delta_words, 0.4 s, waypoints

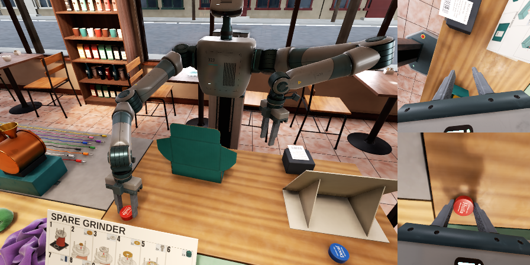R -295 738 531, -5 99 -16, 96 0 -28, 56. L 298 545 759, -1 100 1, 33 1 -94, 50. Base. Camera 756, 0 56 83, 100 1 0

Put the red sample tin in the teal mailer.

R right 10 up 60 away 10 tipaway 0 close 9 L right 0 B500500500
